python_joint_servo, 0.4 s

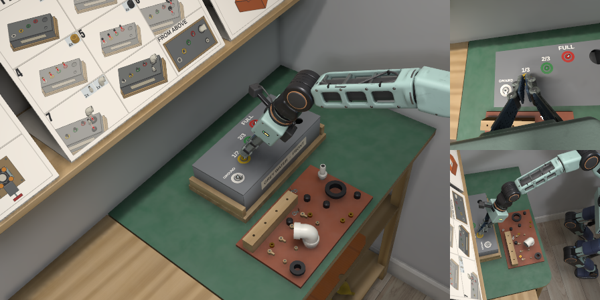R joints -13 40 17 72 -11 38 -1, 704 306 934, 46 27 -85, 51 -86 0, 5. Torso joints 229. Base. Camera -103 726 1871, 64 -28 -71, -49 -87 -10
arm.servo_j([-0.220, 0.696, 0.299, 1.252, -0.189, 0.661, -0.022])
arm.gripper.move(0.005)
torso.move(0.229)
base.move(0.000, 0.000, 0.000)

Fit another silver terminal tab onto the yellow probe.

arm.servo_j([-0.219, 0.697, 0.298, 1.263, -0.190, 0.649, -0.022])
arm.gripper.move(0.000)
